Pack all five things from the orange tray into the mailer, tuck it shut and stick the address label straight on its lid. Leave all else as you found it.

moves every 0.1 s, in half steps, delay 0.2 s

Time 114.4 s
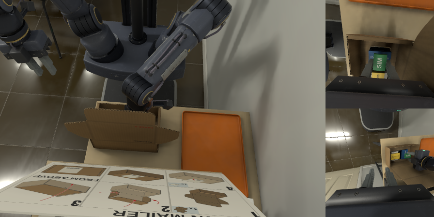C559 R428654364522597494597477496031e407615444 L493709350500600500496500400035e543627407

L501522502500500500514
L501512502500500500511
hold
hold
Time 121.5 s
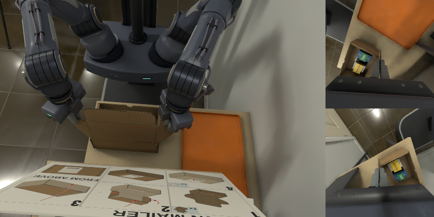C559 R447679341507600495549500587002e416625417 L516679337492600496541500409002e550625412

R510500515497540499500 L490500516500460500500
R510500515496540500500 L490500516497460499500
R510500515496538500500 L490500516496462500500
R512502514495538498500 L490500516496462500500
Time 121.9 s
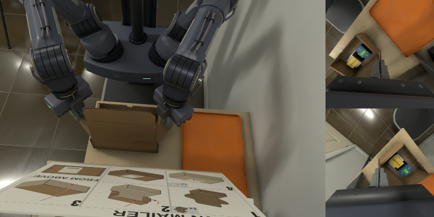C559 R449679343506600492573501569002e417622421 L514679340493599493565499424002e549622416

R512502514495538498500 L490502516495462503500
R512502514492538497500 L488502517492462502500
R513504516489538496500 L488504517490462503500
R513504516487538497500 L488504517488464504500
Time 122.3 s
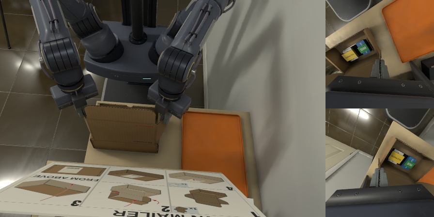C559 R452680346504599486589503546002e418619425 L512680343495599487584497446002e549619421

R513506516485536496500 L489506519487464504500
R513508516482534496500 L489508519485464505500
R512510519479534495500 L488510520481466507500
R512512519479532493500 L490512521479468508500
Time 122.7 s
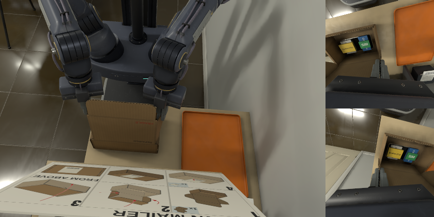C559 R454681349501597476598504520002e418616432 L509681346497597476595496470002e549617428

R510514520474528493500 L490514521476472510500
R508518521470524493500 L493516521471476510500
R507520523466518495500 L496520524468482507500
R503524523465512497500 L499522525465488506500
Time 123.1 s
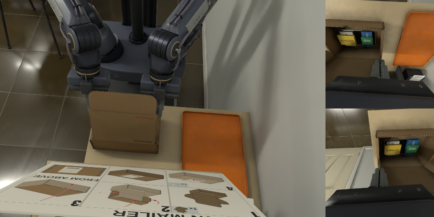C559 R457684353498591459600501498002e417614440 L507684350498591459600499493002e551614437

R500526522464506500500 L502524521466496504500
R497528521463502503500 L503526519464500500500
R497524517470498504500 L504522516470502499500
R496518511478496505515 L504518512477504498500
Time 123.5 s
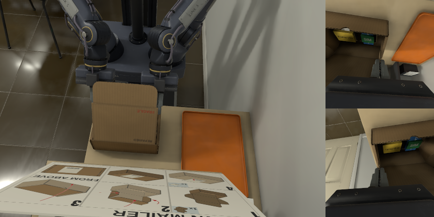C559 R458688356496579438600498492002e415612449 L507688354497579438600502498002e555613446

R496510506487498502512 L501510506487502497500
L500502504
hold
R501498502
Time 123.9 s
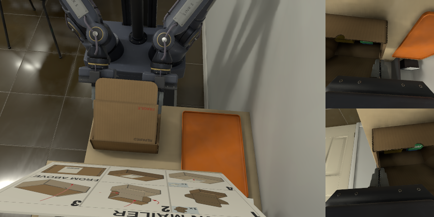C559 R457692359496567426600499494010e414612451 L507693356497567426600500496002e556613448

hold
hold
hold
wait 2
R498478523500500500516
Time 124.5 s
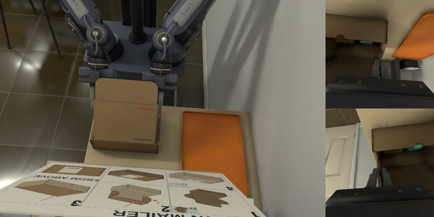C559 R458692359496567426600499494014e414612451 L507692356497567426600500496002e556613448

R491462545501500497500
R460470545509500487500
R432490530519500475500 L501498502498500501500
R434496515522500469500
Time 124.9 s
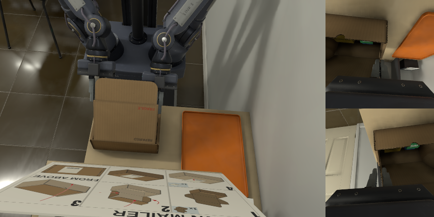C559 R456688365497568426600497494021e410613456 L507692356497567426600500496002e556613448

R459494507521500467500
R482494505521500467500
R495492503522500469500
R503490501522500469500
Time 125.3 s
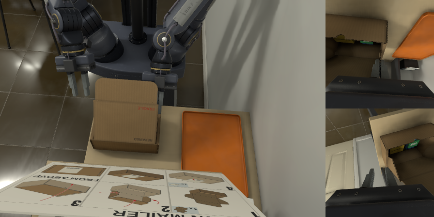C559 R444687367514577438597476492030e401616468 L507692356496567426600500496002e556613448

R507490501521500467500
R508488503521500467500
R508488503523500466500
R510488502523498466500
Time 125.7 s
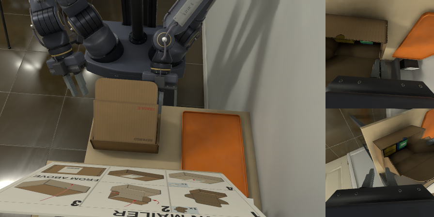C559 R445685367533580450588455486030e401616468 L507692356496567426600500496002e556613448

R509486500521498467500
R507486501521500467500
R507484501521500467500
R509484500521500470500
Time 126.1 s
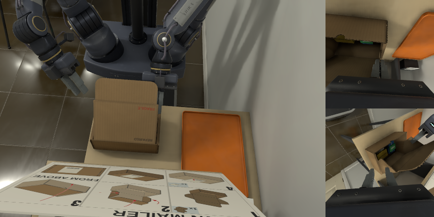C559 R446682367553577464575438477030e404614463 L507692356496567426600500496002e556613448

R509484500521500467500
R507484501521500467500
R504484500523500466500
R506484499522500469500
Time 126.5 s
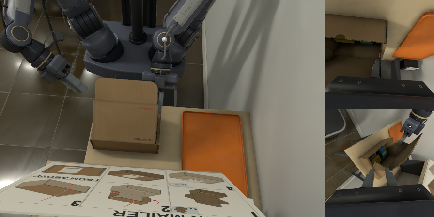C559 R448679367570567475558426466030e407613456 L507692356496567426600500496002e556613448

R507484501522500469500
R507482501521500467500
R504482500521500467500
R504482500521500467500
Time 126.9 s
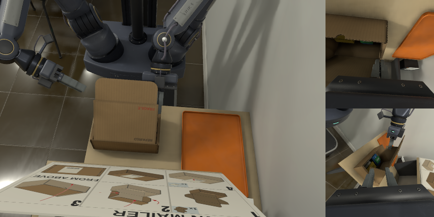C559 R449676366584552485540421454030e409614447 L507692356496567426600500496002e556613448

R506482499521500467500
R511482499521500467500
R515484499521500467500
R521488501521500467500
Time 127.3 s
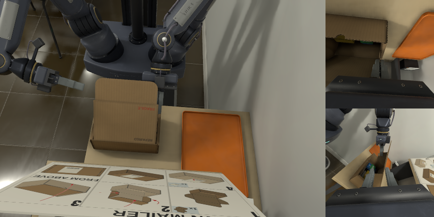C559 R450672366595531491520422441030e410616439 L507692356496567426600500496002e556613448

R527490500521500470500
R534490501520500472500
R541492502517500476500
R547496501510500484500
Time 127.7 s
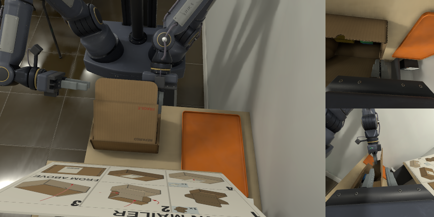C559 R455670365599509495503429429030e410618432 L507692356496567426600500496002e556613448

R549498500e519500488
R531498500
hold
hold
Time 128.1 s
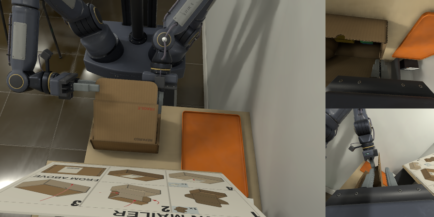C559 R463669365600500495496434425030e412619428 L507692356497567426600500496002e556613448

R499498503500500500470
hold
hold
hold
hold
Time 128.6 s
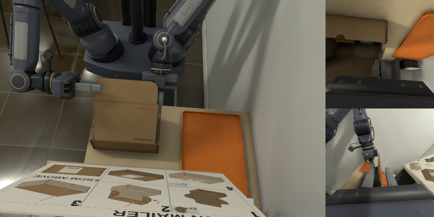C559 R465669365600500495496434425025e413619428 L507692356497567426600500496002e556613448

hold
L501498502498500501514
L501498502498500501512
hold
hold
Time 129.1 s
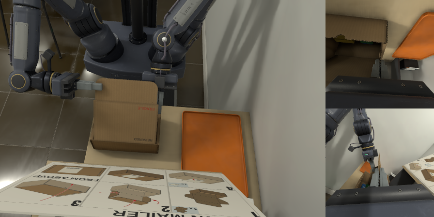C559 R465669365600500495496434425002e413619428 L507692356497567426600500496002e556613448

hold
hold
hold
hold
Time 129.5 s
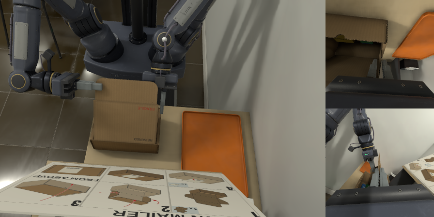C559 R465669365600500495496434425002e413619428 L507692356496567426600501496014e556613448

L503480523
L509460540503496501500
L537452529507486505500
L565458501513476509500
R501500502 L580464485516468510500
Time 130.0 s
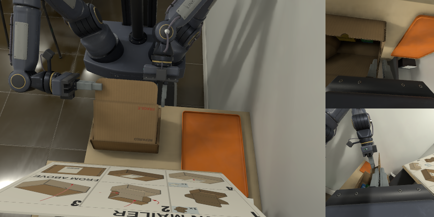C559 R465669365600500495496434425002e413619428 L509687361497568426600502498014e560614453

L578468481517466512486
L555476479517466512500
L531484478517468512500
L503496474516468510500
